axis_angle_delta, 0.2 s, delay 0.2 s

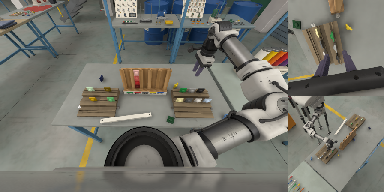R 710 -322 248, 0 0 -100, 100 -1 0, 36. Base. Head 0 54. Camera 243 0 645, 58 0 -81, 0 -100 0

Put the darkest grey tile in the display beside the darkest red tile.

position: -1.0 -8.5 -5.5; rotation: -0.94 -0.25 -0.25 0.3
base: 0.0 0.0 0.0
